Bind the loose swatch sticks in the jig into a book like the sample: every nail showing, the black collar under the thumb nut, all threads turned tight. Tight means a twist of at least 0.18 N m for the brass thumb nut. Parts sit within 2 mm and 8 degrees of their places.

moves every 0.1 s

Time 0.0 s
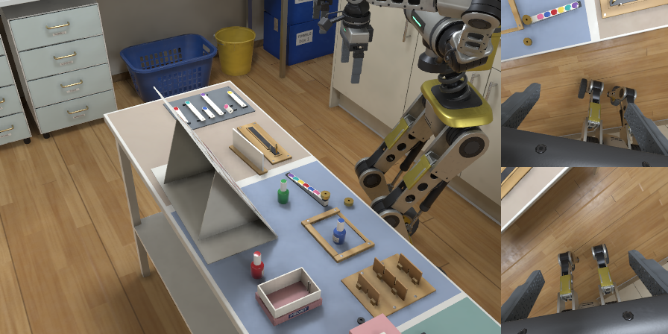C537 R555666652500600500492500600110e577622720 L567664570500600500491500600110e630606534

hold
B500500502
B500500509
B500500518
B500500528
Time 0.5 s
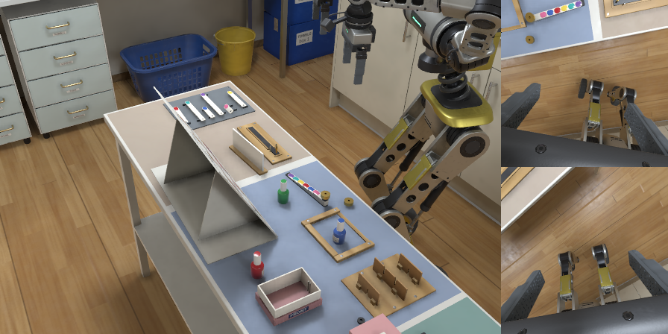C537 R555666650500600500489500599110e575622718 L569664568500600500489500599110e633606534

R500500499 B500500537
L501500499 B500500545
B500500552
B500500558
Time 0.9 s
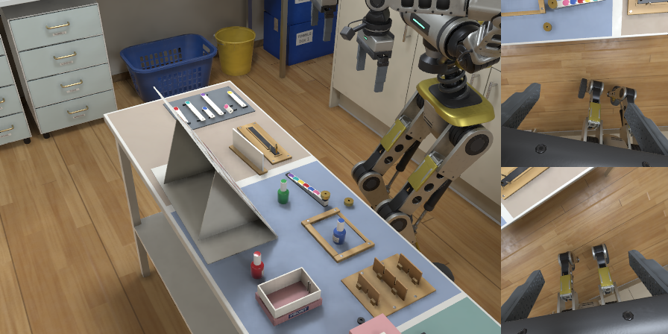C537 R555666636500600500476500597110e566622706 L580664557500600500476500597110e648606531

B500500565
R500500499 B500500570
B500500574
B500500578
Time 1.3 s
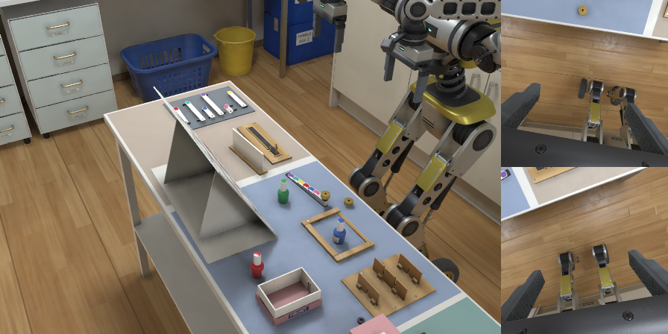C537 R558666615500600500456500590110e554622686 L599664543500600500456500590110e671606532

B500500580
L501500500 B500500581
B500500581
B500500581
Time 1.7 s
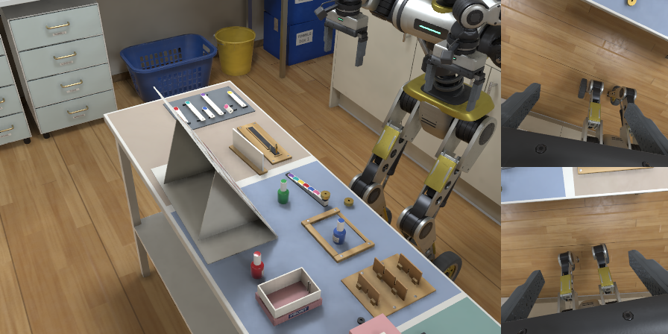C537 R568666592500600500436500577110e547622660 L625664532500600500436500576110e697607539

B500500579
B500500576
B500500571
B500500566
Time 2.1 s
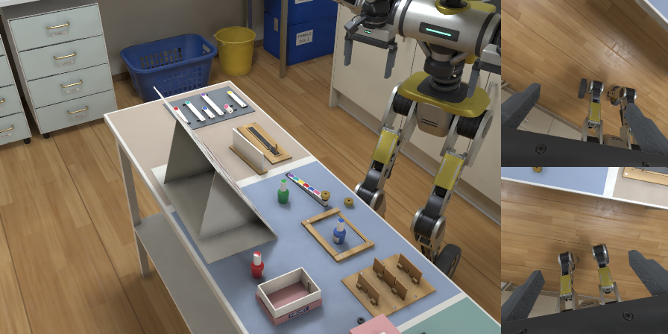C537 R581666573500600500420500560110e545622634 L651664528500600500420500560110e720607551

B500500561
L499500500 B500500554
B500500546
R499500501 B500500538
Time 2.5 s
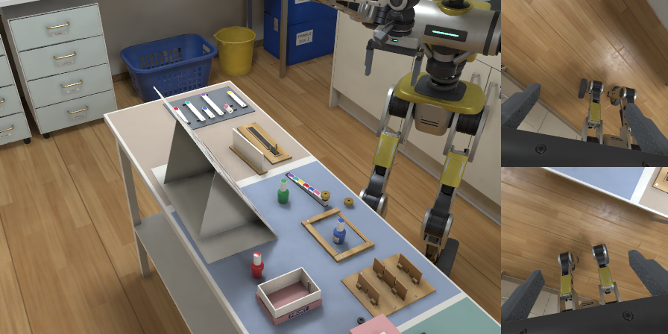C537 R594666562500600500411500546110e548622616 L670664529500600500411500545110e734606563

B500500531
B500500522
L499500500 B500500512
R499500500 B502500502
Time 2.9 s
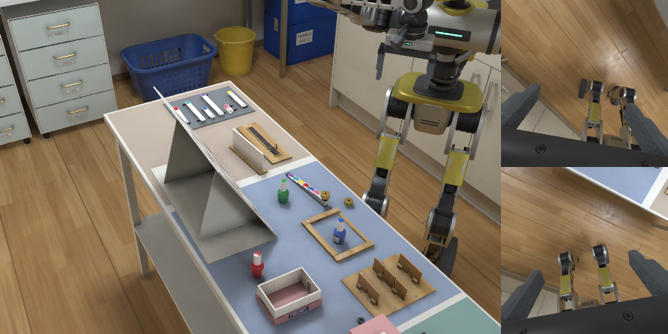C537 R600666558500600500408500539110e550622609 L678664530500600500408500539110e739606569

B510500491
L499500499 B524500478
B538499467
R498502498 B549498458
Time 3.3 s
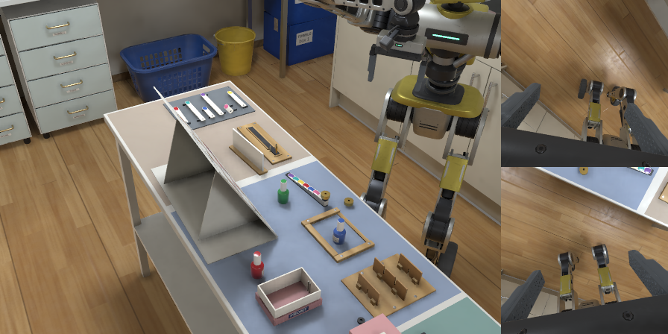C537 R591665553500600499410500545110e544622607 L668664521500600500410500544110e731606556

L498501499 B556497451
B560497446
R499500500 B560497446
B557497449
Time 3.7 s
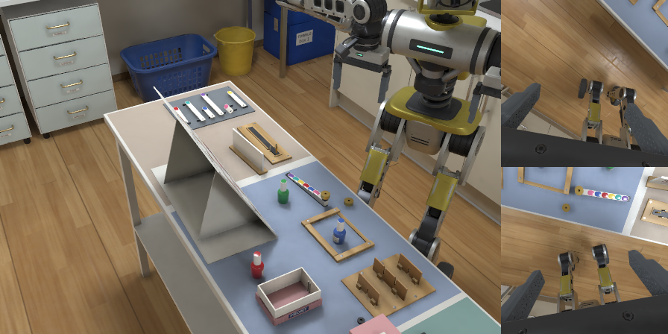C537 R566666541500600500419500558110e528622602 L636664498500600500418500558110e704606522

B551498455
B542499463
B529499473
R502499501 L502499501 B515499486
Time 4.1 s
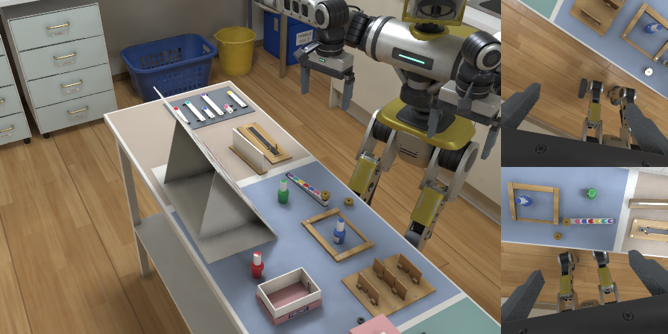C537 R546666535500600500426500567110e516622600 L611664484500600500426500567110e681606501

R502499501
L503499501
hold
hold
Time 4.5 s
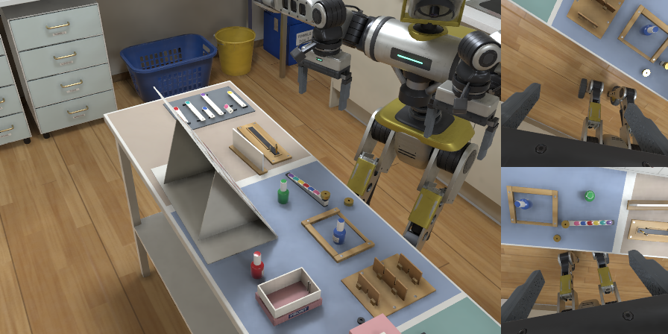C537 R546666536500600500426500567110e516622600 L611664484500600500426500567110e681606500

hold
hold
hold
R495503508500504500460
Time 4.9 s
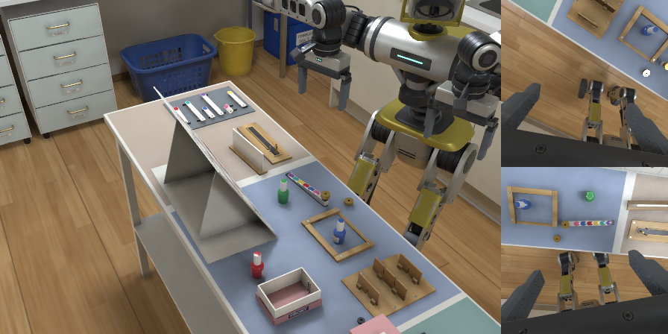C537 R545666536500600500427500568110e516622600 L610664484500600500426500567110e681606500

R488507517500509500460
R479512529500515500460
R473516537500520500460
R470517542500522500469e487512549
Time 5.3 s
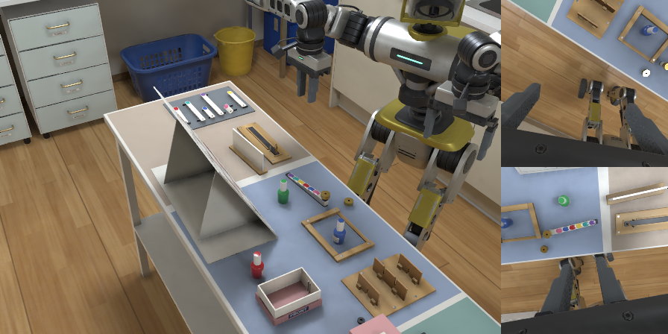C537 R536672549500600499446500584028e510626613 L610664484500600500426500567110e681606500

R470517543500522500500
R470517543500522500500
R470518543501523500500
R470518543501523500500
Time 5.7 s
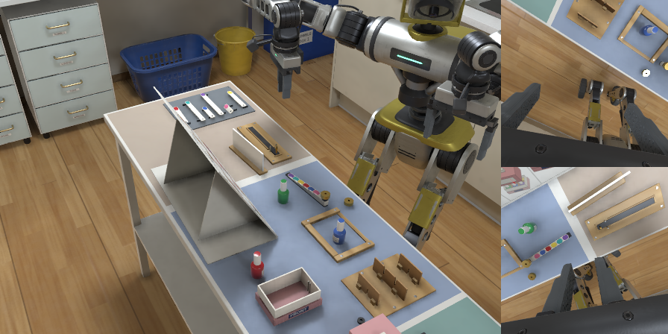C537 R522679568500600499477501597028e507634635 L610664484500600500426500567110e681606500

R470518543501522500500
R470518543501522500500e508524546
R470517543500522500500e513522544
R470517543500523500500
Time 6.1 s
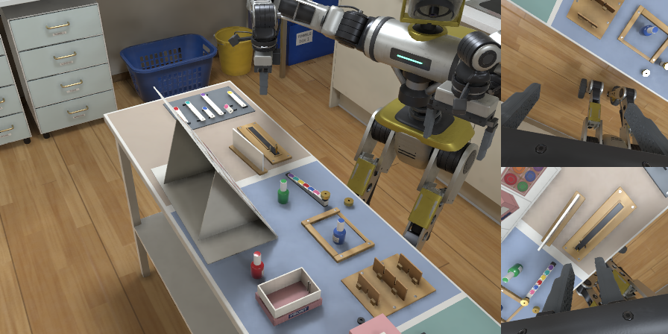C537 R509687587500600499511501599028e510645656 L610664484500600500426500567110e681606500

R470518543501523500500
R469518543501522501500
R469518542501522501500
R470517543501523500500
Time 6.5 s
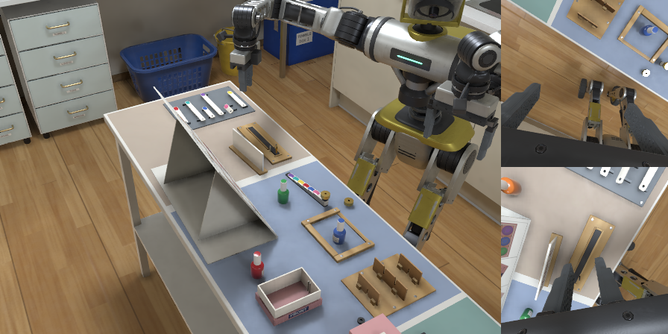C537 R496695606500600500544500590028e518656670 L610664484500600500426500567110e681607500

R470517543500523500500
R470518543500522501500
R469518542500522501500
R469517542501522500500
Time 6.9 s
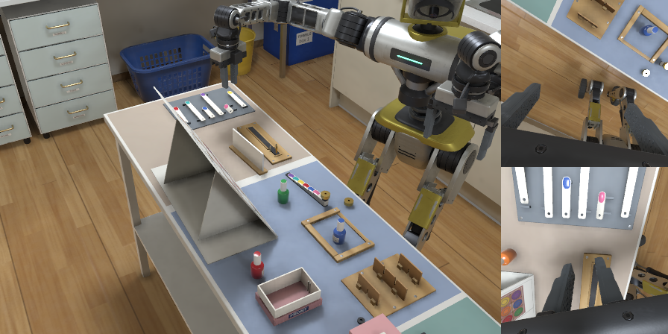C537 R483703624500600499571500570028e526663679 L610664484500600500426500567110e681607500

R470517541501522500500e509508507
R475514535500519501500e507508505
R481511527500514501500e505506503
R488506515500508501500
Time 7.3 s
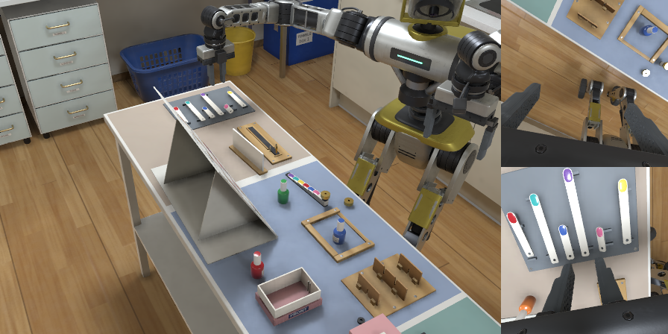C537 R473709639500600500587500550028e530666681 L610664484500600500426500567110e681606500

R495502505
hold
hold
hold
R499507500
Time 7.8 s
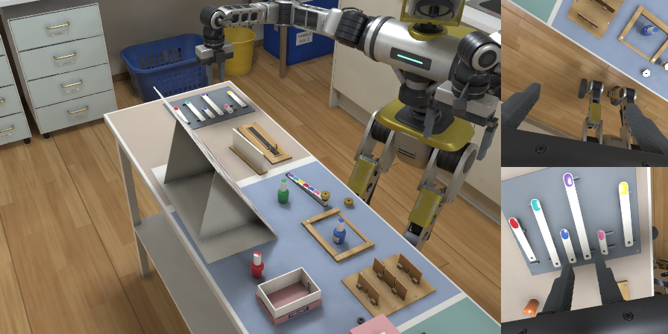C537 R473709639500600500587500549028e530666682 L610664484500600500426500567110e681606500

R499517501
R498529503
R497536504
R497534504
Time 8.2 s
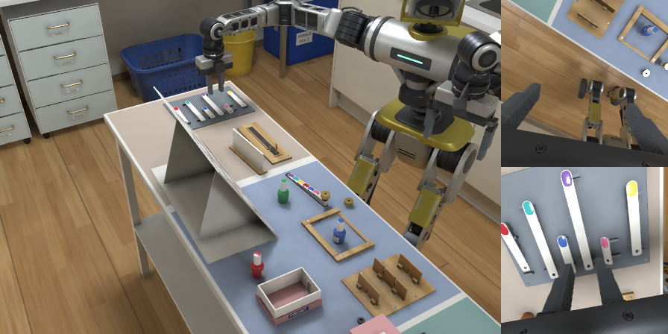C537 R472720640500600500587500549028e530666682 L610664484500600500426500567110e681606500

R498527503
R499516501
R500506500
R500501500
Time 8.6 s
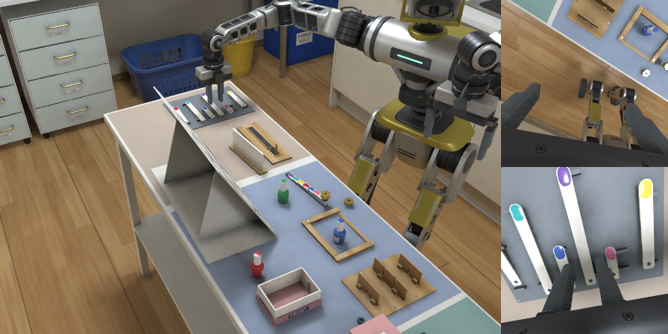C537 R471728641500600500587500549028e530665682 L610664484500600500426500567110e681606500

hold
hold
R500506500500499500496
R501513500e499503499
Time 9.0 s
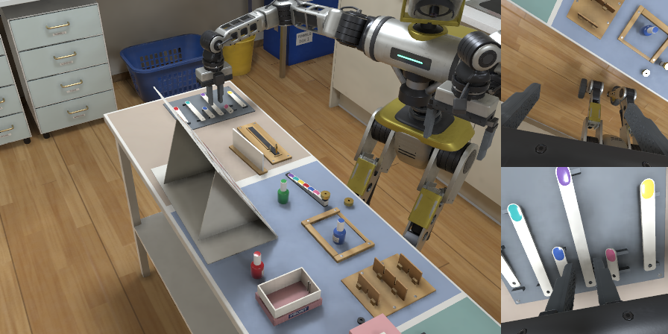C537 R471730641500600500587500550024e530665682 L610664484500600500426500567110e681606500

R501515500
R500512501
R500508500
R500504500
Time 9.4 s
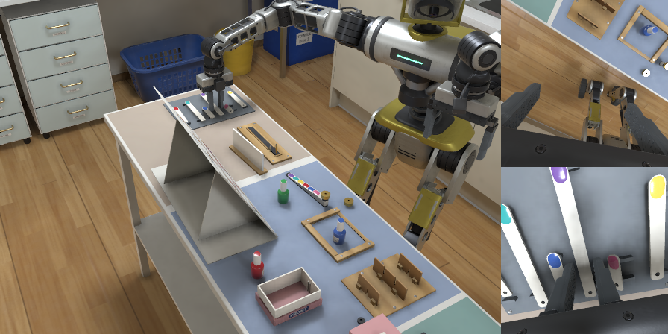C537 R471735641500600500587500550024e530666682 L610664484500600500426500567110e681606500

hold
R500500500
hold
hold
R500500500500500500476
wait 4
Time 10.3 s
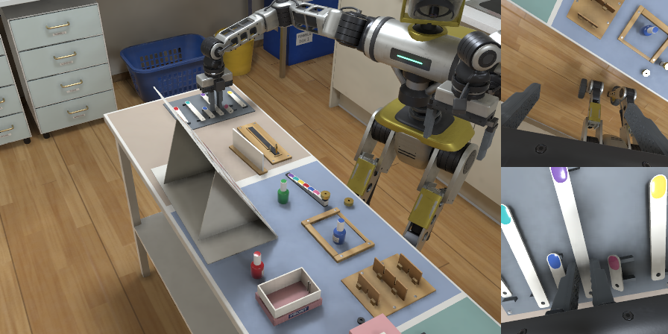C537 R471735641500600500587500550015e530666681 L610664484500600500426500567110e681606500

hold
R500496499
R501487499
R504479494
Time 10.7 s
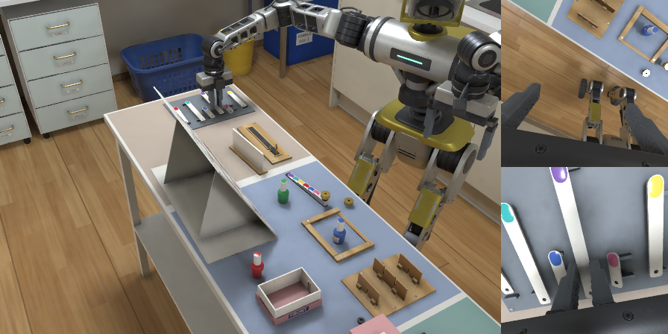C537 R471732641500600500587501550015e530666682 L610664484500600500426500567110e681606500

R510474486
R518477475
R525488465
R529496459
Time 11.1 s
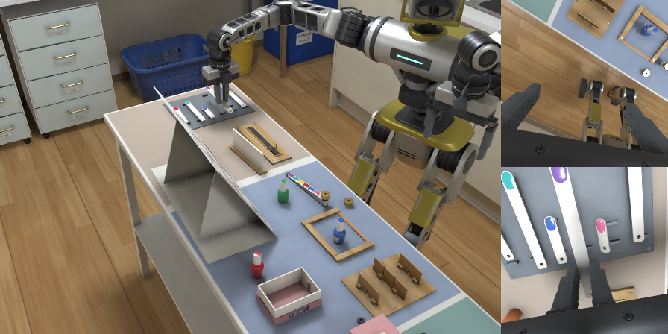C537 R479723631499600500587501550015e530665682 L610664484500600500426500567110e681606500

R530500458500500499500
R530500458
R530500458
R530500458
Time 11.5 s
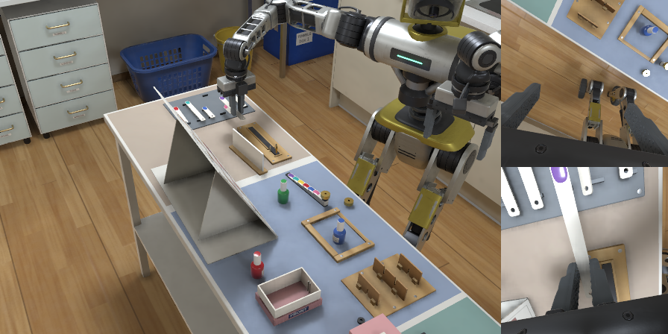C537 R492723612500600500587500550015e524661676 L610664484500600500426500567110e681606500

R530500458
R530500458
R530500458500501500500e477484466
R530500458e477481461
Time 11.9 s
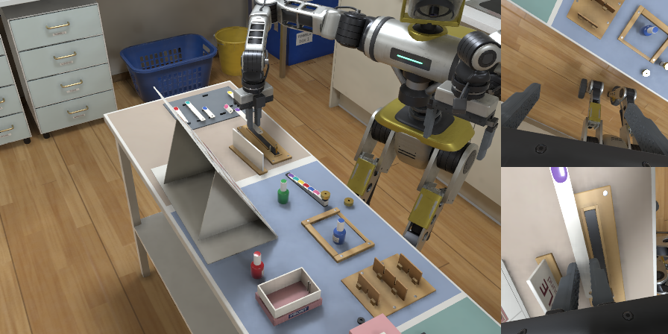C537 R505723594500600500587500549015e514655664 L610664484500600500426500567110e681606500

R530500458e479482458
R526503464e483486459
R520508472e488492465
R513509483
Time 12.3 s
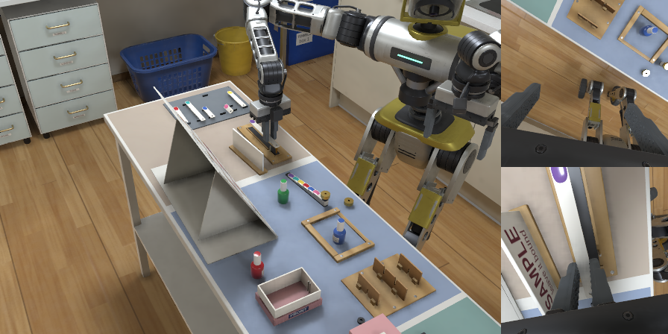C537 R516725578500600501587500549015e506649646 L610664484500600500426500567110e681606500

R505506493
hold
R499501500
hold
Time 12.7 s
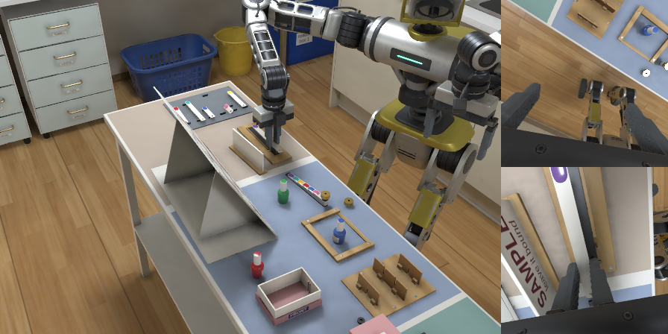C537 R518727576500600500587500549015e505649644 L610664484500600500426500567110e681606500

hold
hold
R501500509
R502500517
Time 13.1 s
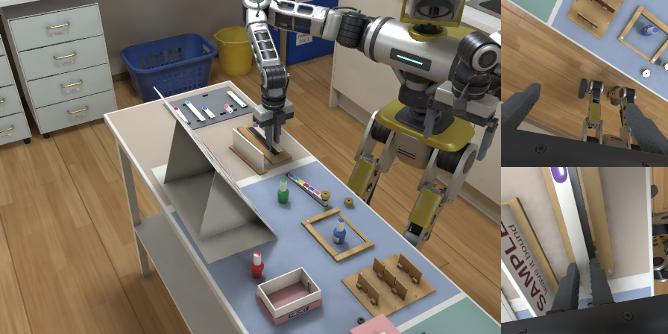C537 R518727579500600500587500549015e506650645 L610664483500600500426500567110e681606500

R502500523500499500500
R502500523
R501500516
R501500507e503506508
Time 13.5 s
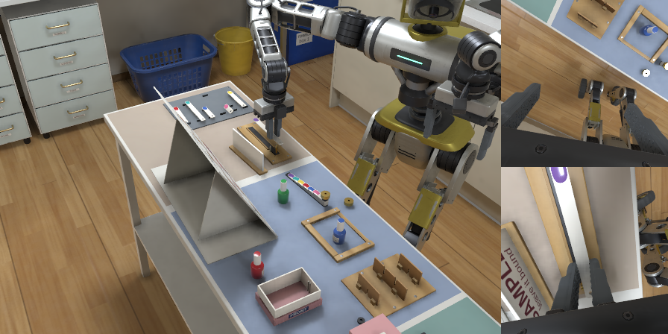C537 R518727587500600500587500550015e509653655 L610664484500600500426500567110e681606500

hold
hold
hold
R495501497
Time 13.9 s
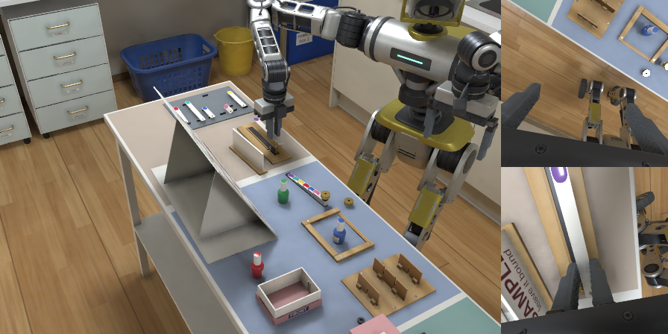C537 R518727587500600500587500550015e509654656 L610664484500600500426500567110e681606500

R491501495
R492500496
hold
R499501500
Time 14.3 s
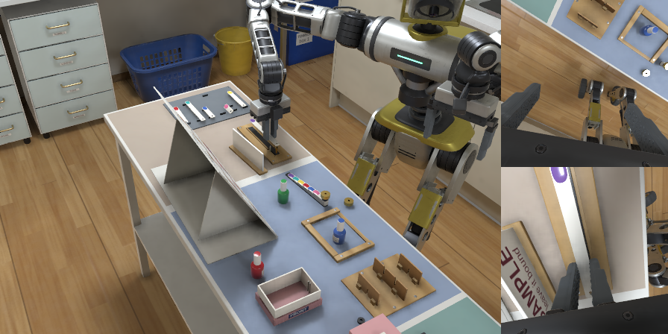C537 R516727585500600500587500550015e509653655 L610664484500600500426500567110e681606500

R500502500
R500504500
R500507500
R500510500
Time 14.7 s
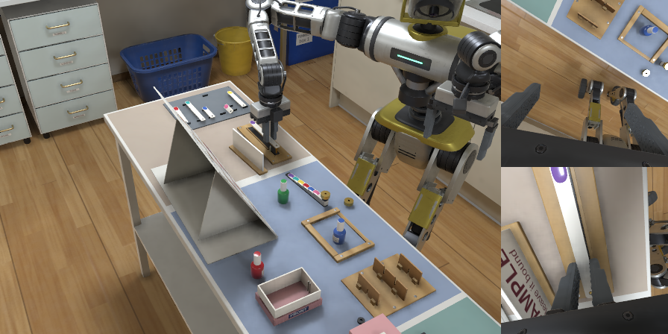C537 R516729585500600500587500550015e508654654 L610664484500600500426500567110e681606500

R500511500
R500512500
R500511500
R500508500
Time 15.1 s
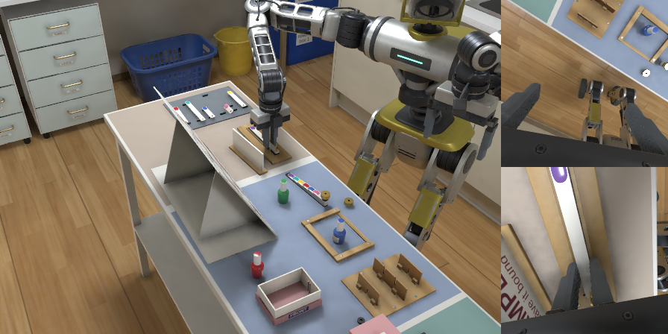C537 R516734585500600500587500550015e508655653 L610664484500600500426500567110e681606500

R500504500
hold
hold
R500500500500500500513
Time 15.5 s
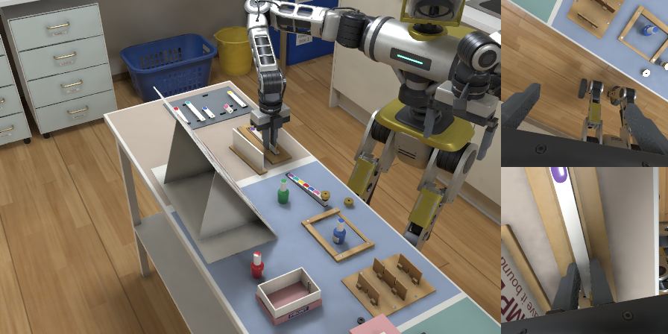C537 R516735585500600500587500550016e508655652 L610664484500600500426500567110e681606500

hold
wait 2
R500499500
R499490501
R497480503
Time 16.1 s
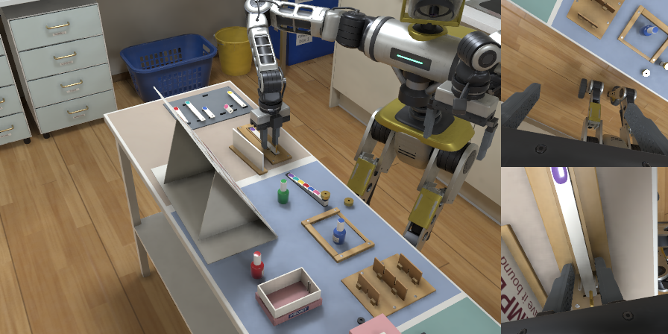C537 R515733585500600500587500550028e508655653 L610664484500600500426500567110e681606500

R488474510
R476475518
R465484526
R459494532
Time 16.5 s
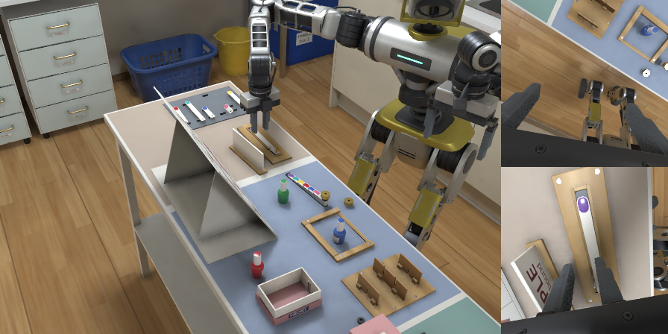C537 R506723593500600500587500550028e513656663 L610664484500600500426500567110e681606500

R456499535
R456501535
R456501534
R456500535
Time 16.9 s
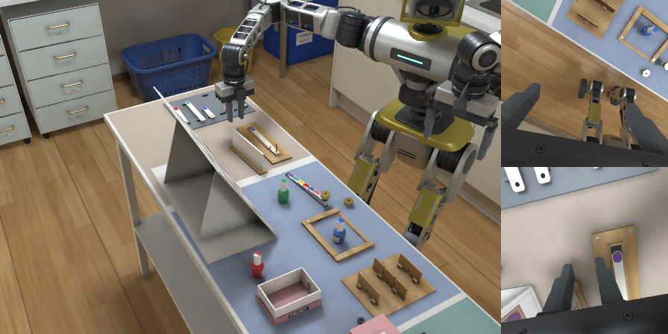C537 R487723608500600500587500550028e519658671 L610664484500600500426500567110e681606500

R455500535
R455500534
R456501534
R458503533
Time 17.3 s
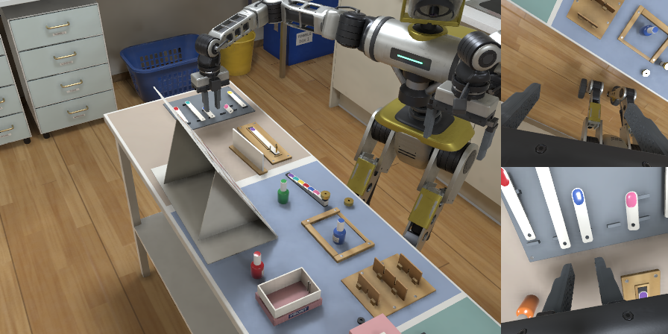C537 R468723623500600500587500550028e519659672 L610664484500600500426500567110e681606500

R466508526
R476513517
R487511508
R495506502
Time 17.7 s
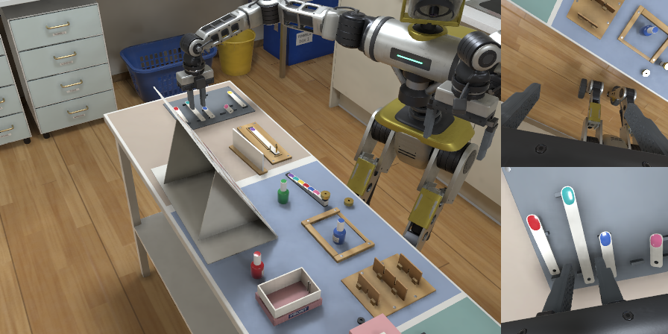C537 R457728632500600500587500550028e517658668 L610664484500600500426500567110e681606500

hold
hold
hold
hold
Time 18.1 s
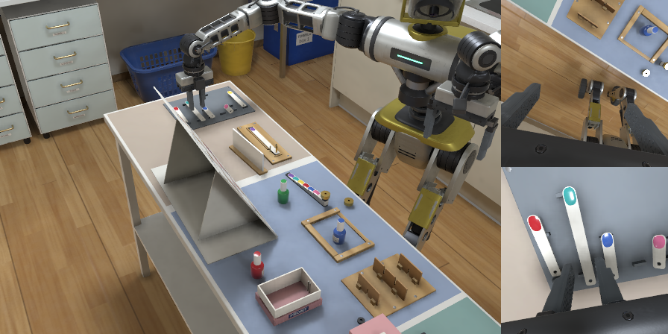C537 R456728632500600500587500550028e517658668 L610664484500600500426500567110e681606500

R501507500
R501513500
R501515500
R501512500
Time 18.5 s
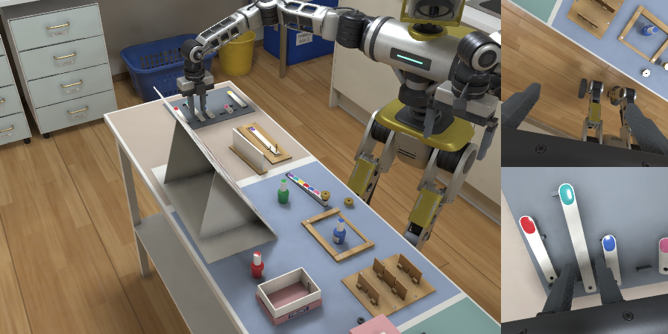C537 R457733632500600500587500550028e516658668 L610664484500600500426500567110e681606500

R501508500
R500504500
hold
hold
hold
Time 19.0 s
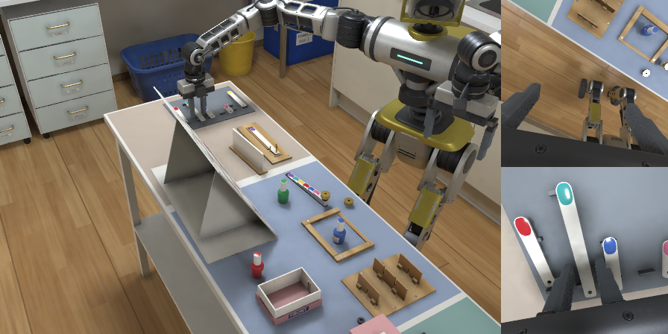C537 R457735632500600500587500550028e516659667 L610664484500600500426500567110e681606500

R500500500500500500472
hold
hold
hold
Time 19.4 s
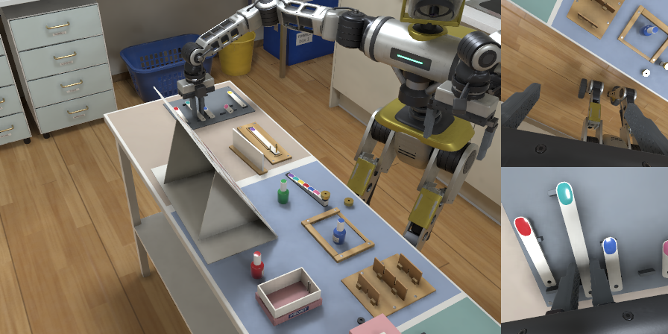C537 R457735632500600500587500550015e516659667 L610664484500600500426500567110e681606500

R500495500
R501485499
R507477494
R518473486
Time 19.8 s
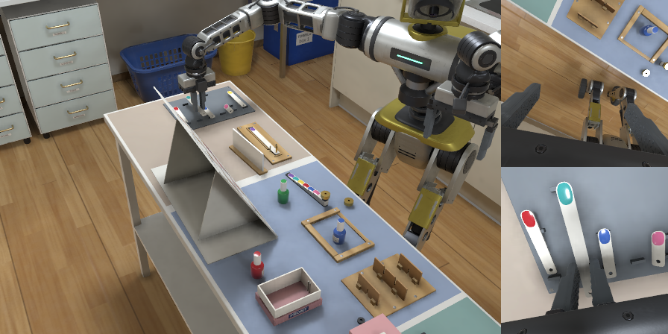C537 R459728630500600500587500550015e517658669 L610664484500600500426500567110e681606500

R529479477
R538489470
R543497466
R544500465
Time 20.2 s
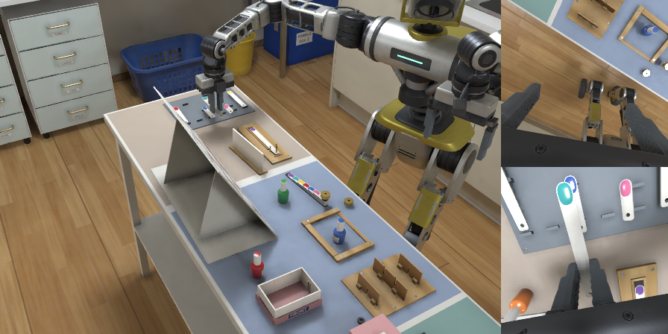C537 R476723617499600501587501550015e520659673 L610664484500600500426500567110e681606500

R544501465
R544501465
R544501465
R545501465
